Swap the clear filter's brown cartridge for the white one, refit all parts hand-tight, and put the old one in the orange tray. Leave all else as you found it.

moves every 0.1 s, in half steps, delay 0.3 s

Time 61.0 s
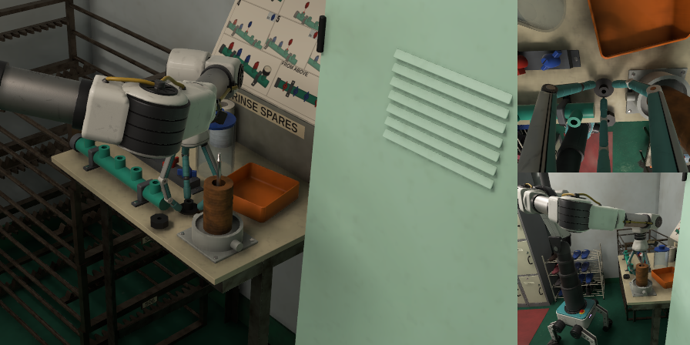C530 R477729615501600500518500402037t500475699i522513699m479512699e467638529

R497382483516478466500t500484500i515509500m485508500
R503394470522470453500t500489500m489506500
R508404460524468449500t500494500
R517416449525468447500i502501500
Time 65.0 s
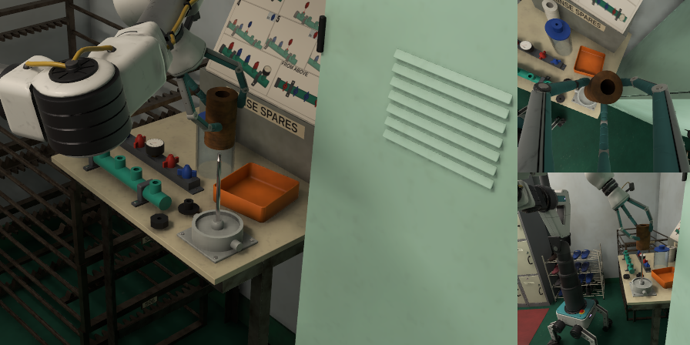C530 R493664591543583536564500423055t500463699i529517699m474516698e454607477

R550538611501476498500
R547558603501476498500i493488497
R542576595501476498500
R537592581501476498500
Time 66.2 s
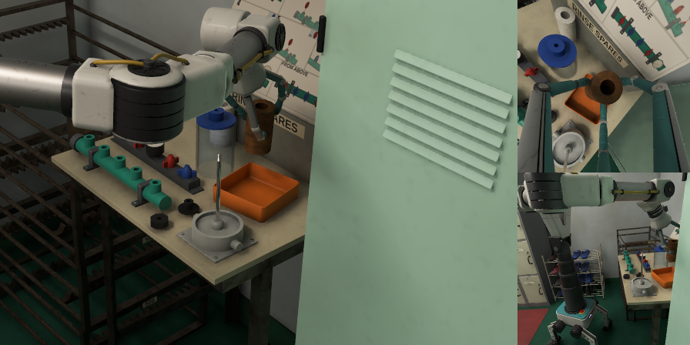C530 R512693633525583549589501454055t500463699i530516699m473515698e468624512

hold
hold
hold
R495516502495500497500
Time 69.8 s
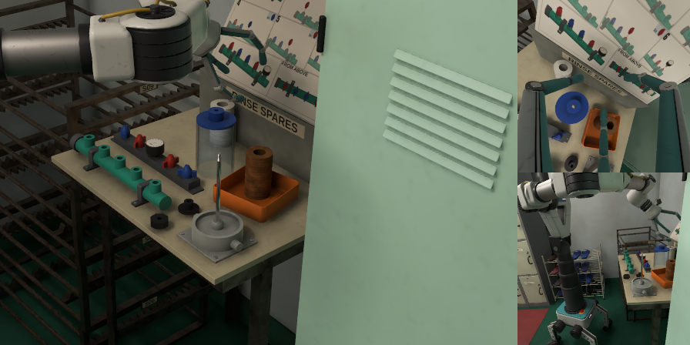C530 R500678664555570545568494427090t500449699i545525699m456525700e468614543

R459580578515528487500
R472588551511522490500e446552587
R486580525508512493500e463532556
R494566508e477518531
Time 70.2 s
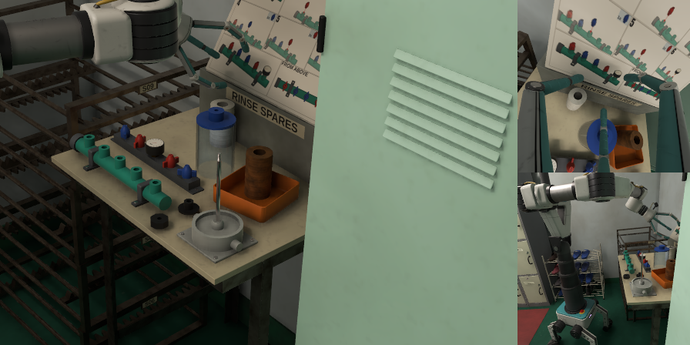C530 R492682684570559539551497414090t500449699i545525699m456525700e460619570

R497542501
hold
R498504499500500500500
hold
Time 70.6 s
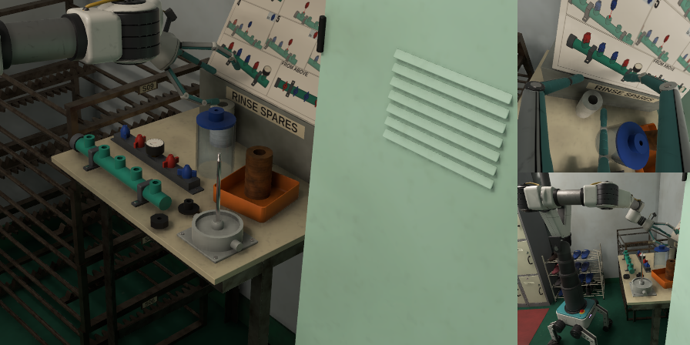C530 R489696691577554535542500409090t500449699i545525699m456525700e452626583

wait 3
R498498499
hold
R498498499
hold
hold
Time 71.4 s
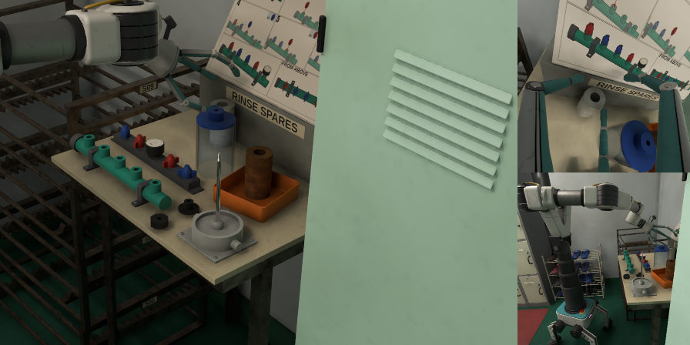C530 R489699691577554535542500409090t500449699i545525699m456525700e452627583

R503526499
R506558496t500503500i497499500m502499500
R504588495t500505500i495498500m504498500
R501596498t500505500m504498500e480548519
R497582501t500502500i497498500e478530523
R496560503t500507499i492495499m509495499e479520521
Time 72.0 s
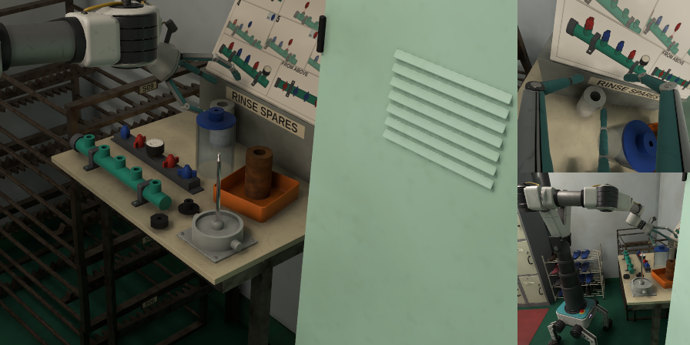C530 R490702690577554535542500409089t500449699i544525699m456525700e452629583

R497534501t500505500i496497500m504498500
R496518500t500505500i496498500m504498500
Rt500504501i496498501m504498501
Rt500504500
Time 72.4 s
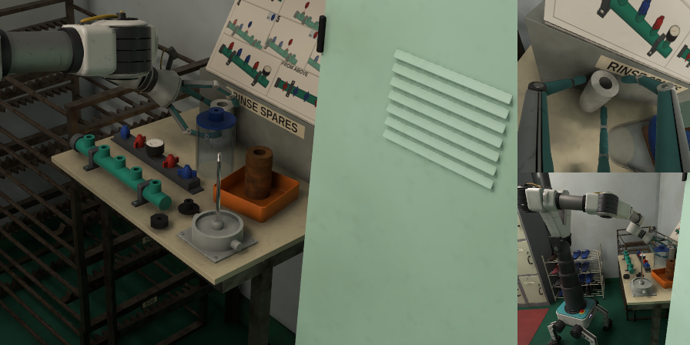C530 R491717690577553535542500409076t500455699i538522699m462522699e448635586

R498498499t500501500i500499500m500499500
Rt500504499i495496499m505496499
Rt500509498i490493497m510493497
R500494500498500504500t500512498i486491497m514491497
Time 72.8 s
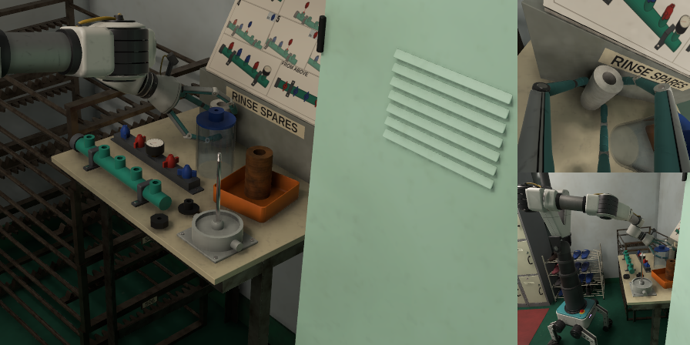C530 R490720690577554535542500409066t500460700i534520700m467520700e447636587

R502468501492500518500t500512498i489492498m512491497
R505434503481502535500m509490498
R507392503477502549500i495493498m506490498
R505366504475500553500m505490498
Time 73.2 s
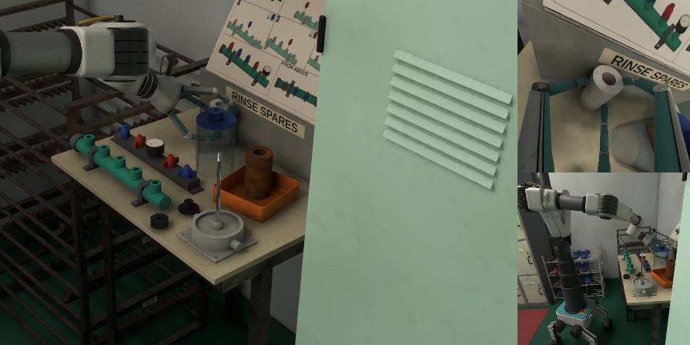C530 R490720690576554535542500409062t500461699i530519699m470520699e448636587

R502354505481498546500i497492499m504491499
R502352505485498537500
R499356502490498522500i498491499m504490498
R498360495
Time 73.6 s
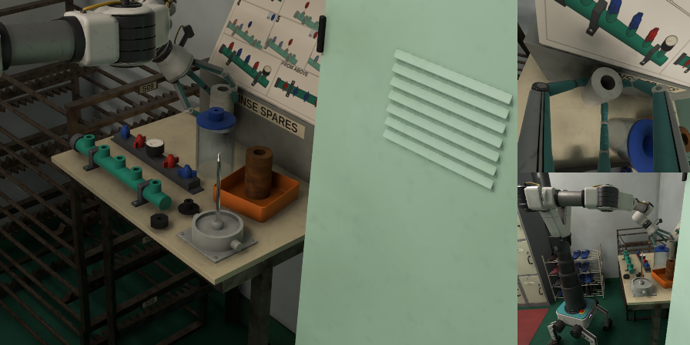C530 R491707690561574527541499409057t500461699i527518698m472518699e451626584

R497366474
R499374451500500500500
R501392421m503490498
R501414399500498500500
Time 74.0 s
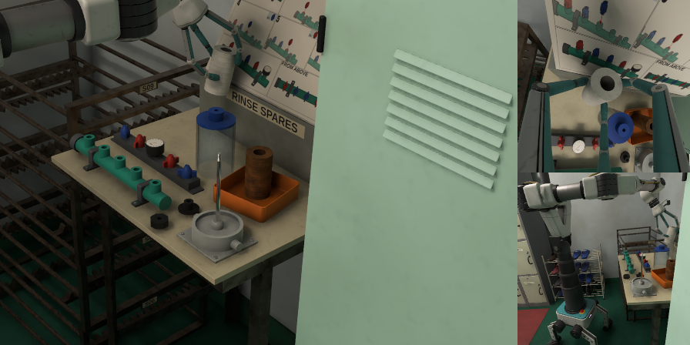C530 R490683690547585522542500409057t500461699i528516698m472517699e451614584

R503438380
R501456370i499493499m503490499
R503472365499498502500
R502484364
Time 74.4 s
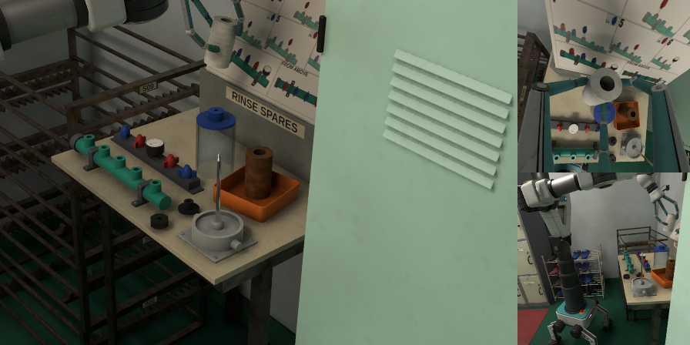C530 R491664678547585522542500409057t500461699i528516698m471517698e457604573

R502494364
R502502364t500512498i497498499m509490497
R502506364498498499500
R502510364
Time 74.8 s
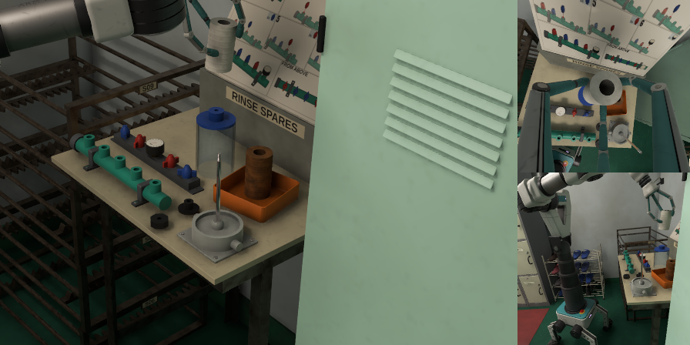C530 R491658656547585523544501410057t500462699i529513698m468516699e465600550

R502516364t500509499i497498500m510489497
R501518366
R501522366499498502500
R501524370t500511498i497498499
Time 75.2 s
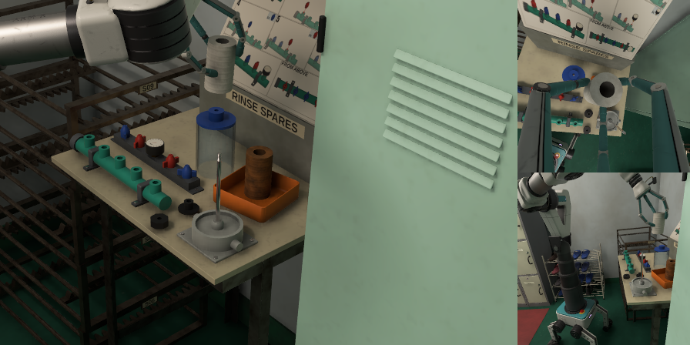C530 R492659632547585524545500411057t500463698i528513698m468517699e468601526

R501524379
R500522392
R499518416497500501500t500509499i497499500m511488497
R498514437
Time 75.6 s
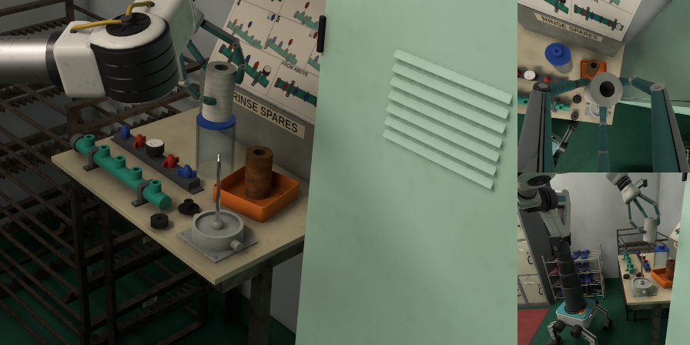C530 R492663608547585524546501411057t500463699i528513698m468517699e465605502

R498508466
Rt500510498i497499499
hold
R497498501
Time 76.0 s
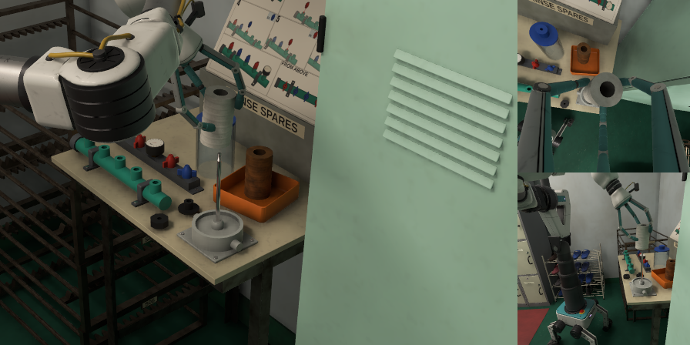C530 R492666592546585524546500411057t500463699i528514699m468517699e459609486

hold
R497502501499500497500
R497524505498500490500
R498552508498500481500t499509499i498500500m511489497
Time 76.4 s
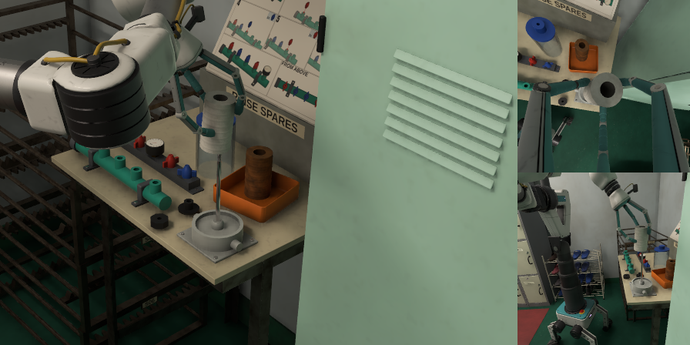C530 R492667590546586524546500411057t500464699i528515698m468517699e458609484

R498586508e505534504
R497608505501500489500e503542499
R496622503t499510498m512488496e502548501
R496624500
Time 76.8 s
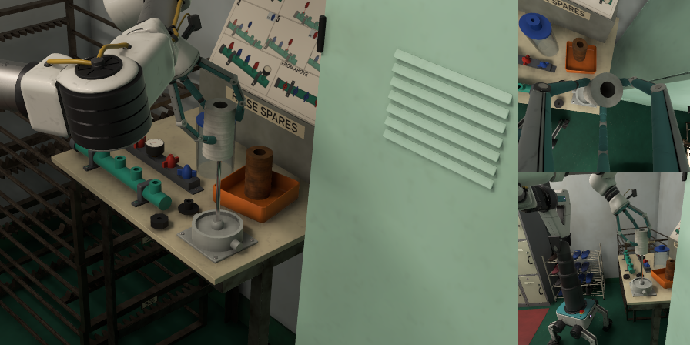C530 R493675591552582523546496411057t500464699i528515699m468517699e459612486

R496616500
R496604500t499508499m511489497
R497582501
R497562501
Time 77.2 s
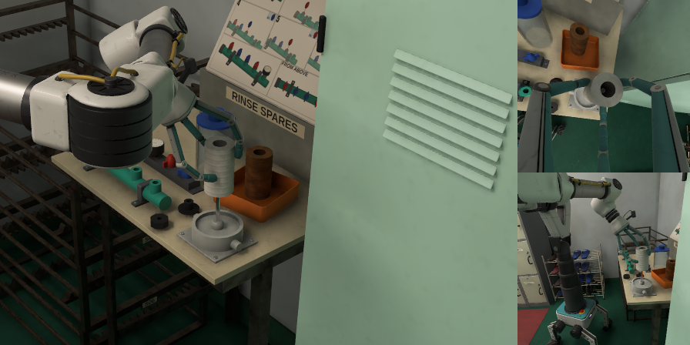C530 R493693591554581523545495411057t500464699i528516699m468517699e460618487

R497540501t499510498m513488496
R496528500
R497518501
R497514501t499508498m510489497
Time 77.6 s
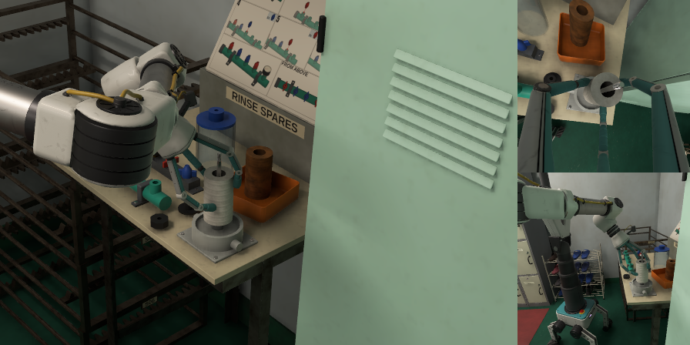C530 R493709591554581523545495411057t500464699i528516699m468517699e460627488

R497508501
Rt499509499m511488497
hold
hold
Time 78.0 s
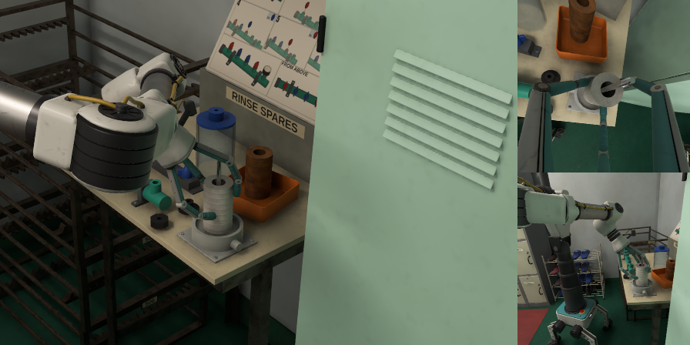C530 R493712591554581523545495411057t500464698i528516699m468517699e460628489

Rt500505499i499500500m506494499
R497496501t500500499i500499500m500500501
Rt500499500i501500500m499500500
R497494501t500498500i502501500m499500500
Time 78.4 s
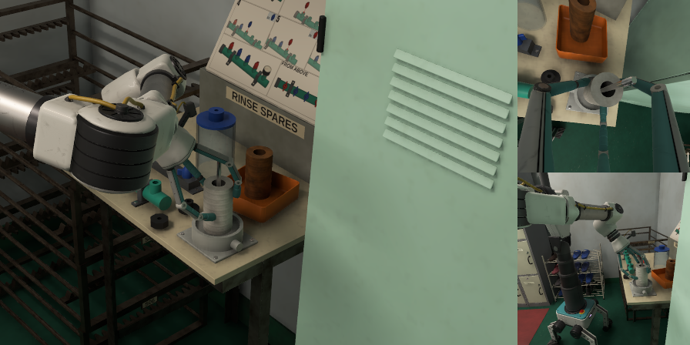C530 R493712591554581523546495411057t500464699i528516699m468517699e460628489

Rt500498500i502502500m498500499
R497490501t500498500i503502500m498501500
R497466501t500492500i510506500m493504500
R497436501t500488501i514508501m490507501e498464490
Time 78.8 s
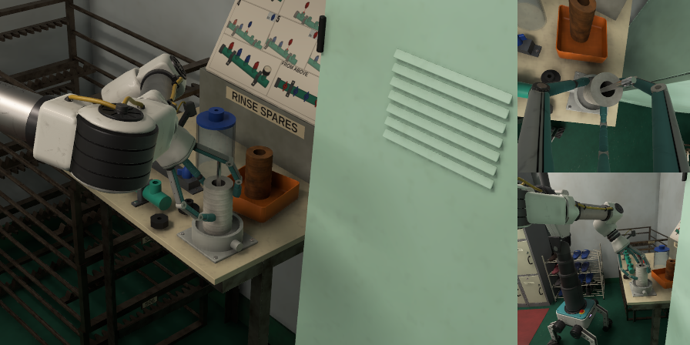C530 R493712591554581523546495411061t500461699i529516699m466519699e460628489

R496400503t500491501m492506500
R496378503t500504501i496498500m504498500
R494374508497502505500t500512500i489494500m510494500
R489382519497506512500t500512500m510494500
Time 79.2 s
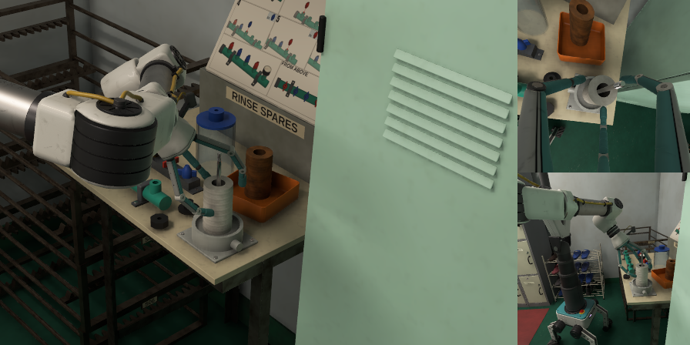C530 R493705591554581523546495411084t500451699i541523700m458524700e460626488

R474406545493512523500t500512500i490494500m510494500
R461430570491518533500t500512500i489494500m511494500
R448472593487522542500t500501500i498499500m502499500
R444510602486524549500t500505498i493496498m507496498e535500638
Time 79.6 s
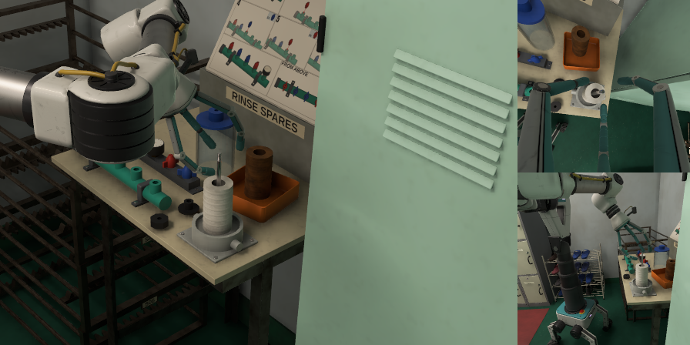C530 R492683593549584521543497410059t500464700i531518700m468518700e461615490

R447556594484526552500t500503500i498499500m503499500
R459588578486526553500i497498500m504498500
R473616554488524550500t500498501i501501501m499501501
R485628533490520540500t500504499i494496499m506497499
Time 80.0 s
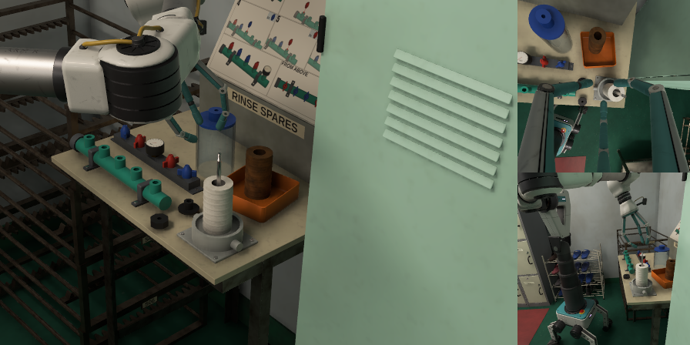C530 R483682607530595510533500405044t500471699i523513699m475514699e467613508

R493628515494514526500t500502500i499500500m501499500
R496618505t500504499i496498499m504497499
R497596501t500500501i503502501m498501501
R496572500
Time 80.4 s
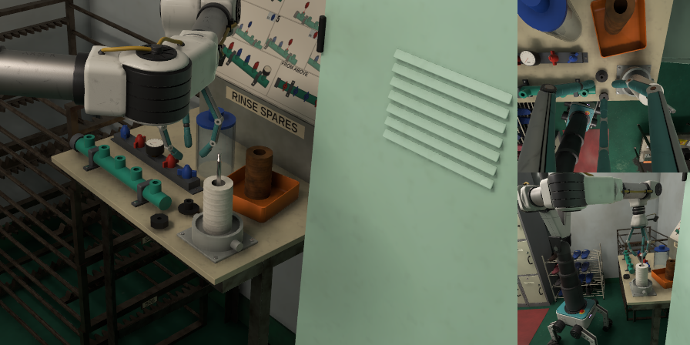C530 R477705615501600500518500402035t500475699i519511699m480512699e469626527

R497540501
R497518501
hold
hold
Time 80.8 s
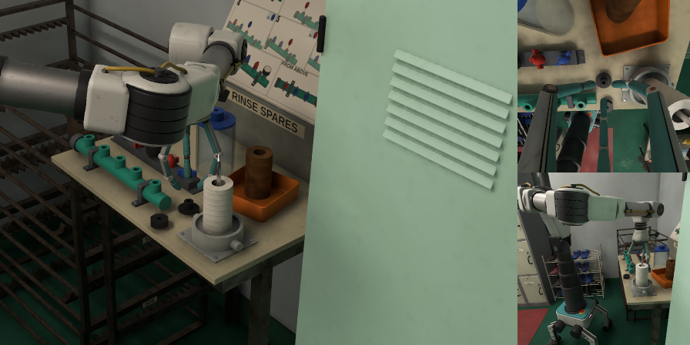C530 R477718615499600500517500401038t500475700i522513700m478512700e468633528

hold
R497520501
R497542501t500504500i497498500m503498500
R497554501t500504499i496498499m504498499
R497546501t500508498i491494497m509495497
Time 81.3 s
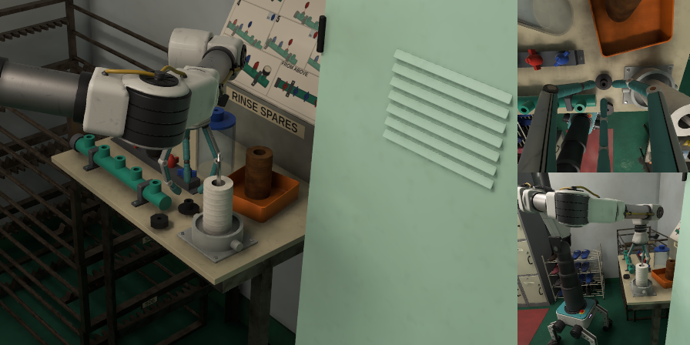C530 R477720615500600500517500401038t500475700i522513700m478513700e468634528

R497530501t500504500i497498500m504498500
Rt500503501i498499501m502499501
R497506501t500503501i499499502m501499502
Rt500505500i496498500m504498500
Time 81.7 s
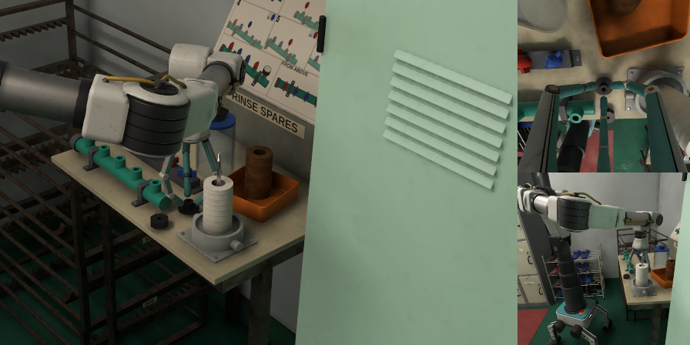C530 R477728615500600500517500401024t500482698i516509698m485509698e467638529

Rt500505500i495497500m505497500
Rt500505500i495497500m505497500
Rt500503499i496498499m504498499
R497492501t500507497i491495496m509495496
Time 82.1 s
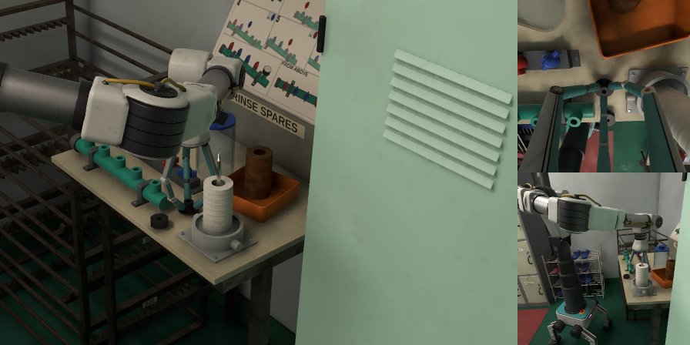C530 R477730615500600500517500401018t500486700i514508700m487508700e467639529

R498472499t500510495i486492493m514492493
R497442501t500510496m515491494
R499408502i487493495
R497384501
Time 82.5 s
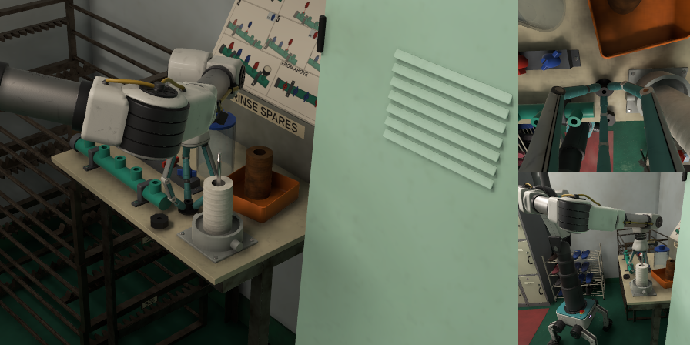C530 R476729615500600500517500402014t500488699i512507699m488507700e467638529

R497370501
R497366501e507432494
R497366501
R497366501
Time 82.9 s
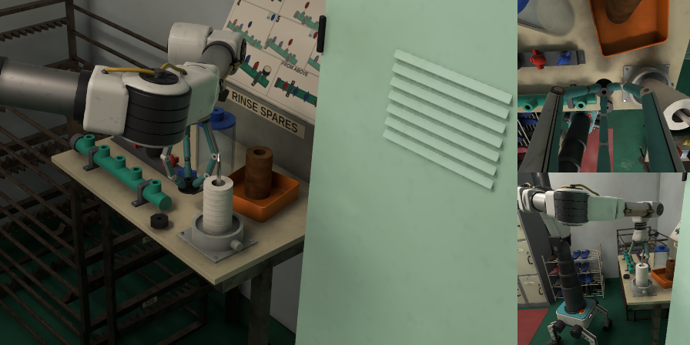C530 R477714615500600500517500401014t500488699i512507699m488507699e468633527

R498368499500496500500
R501374494500492500500
R512394479498486499500
R523418460497480501500
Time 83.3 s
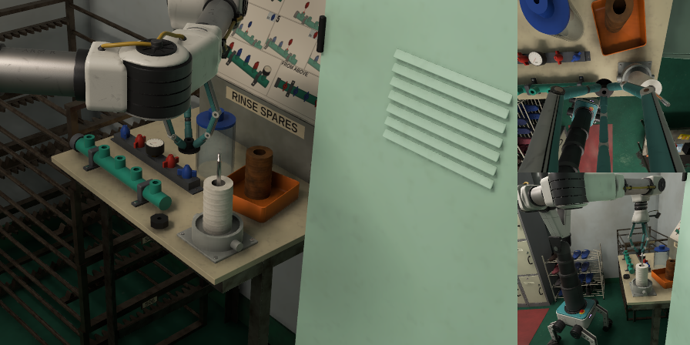C530 R477691615500600500517500401014t500488699i512507699m488507699e469621527

R540454437499474502500
R553484419500470500500
R557512412500470500500
R552526416500472500500
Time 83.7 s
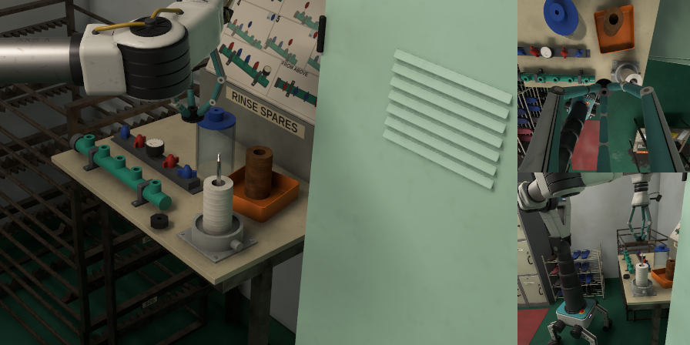C530 R479674611500600500526500403014t500488699i512507699m488507699e469613524

R541528435498480499500
R531524453498486499500
R516514475
R505508489
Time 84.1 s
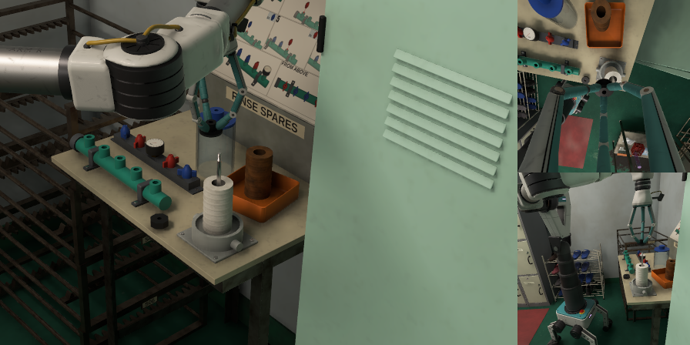C530 R490677595499600501543501410014t500488699i512507699m488507699e467614509

hold
R497500501i487494495m515491493
hold
hold
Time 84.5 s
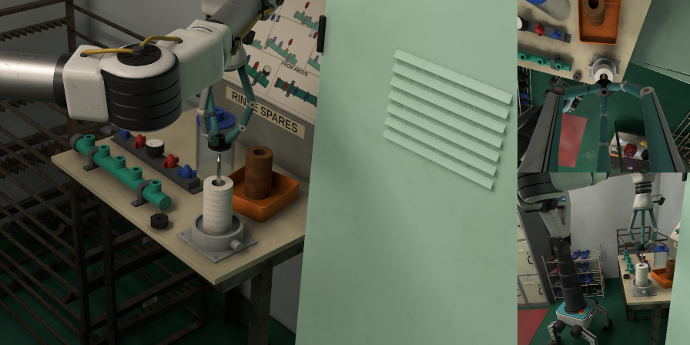C530 R492679591500600500546500411014t500488699i512507699m488507699e467615507

hold
hold
R496498503
hold
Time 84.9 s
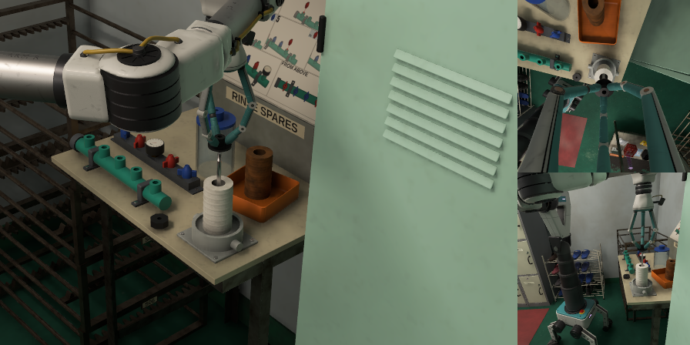C530 R492679592500600500546500411014t500488699i512507699m488507699e467615507

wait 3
R496498503
R498502504
R498506504
R499510502
R497510501
R497512501
R496512500
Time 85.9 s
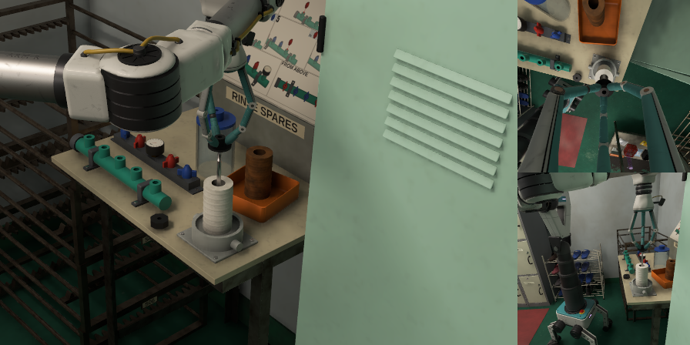C530 R492680592500600500546500411014t500488699i512507699m488507699e467616507

R497512501
R497510501
R497512501
R496512503
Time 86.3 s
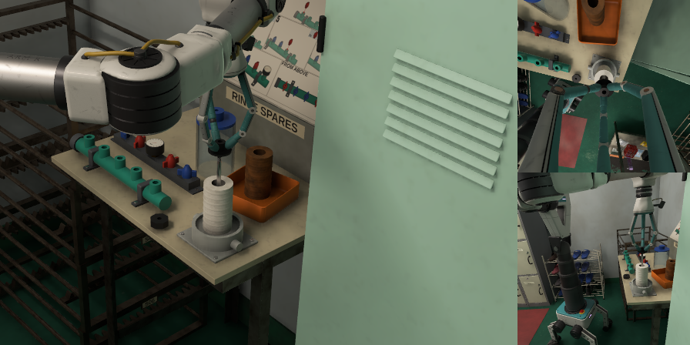C530 R492682592500600500546500411014t500488699i512507699m488507699e467617507

R496512503
R497508501
R497504501
hold
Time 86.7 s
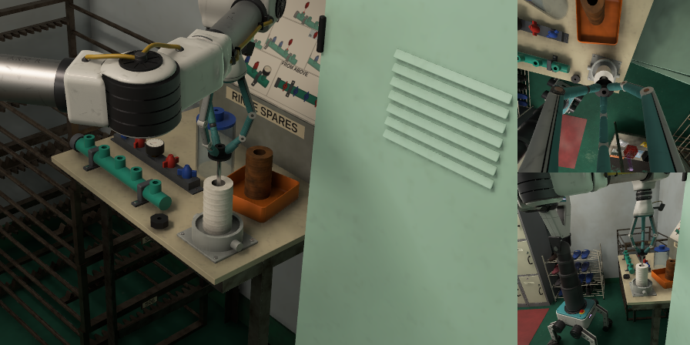C530 R492685592500600500546500411014t500488699i512507699m488507699e467618507

hold
R497526501t499508498m515492495
R497550501
R497562501
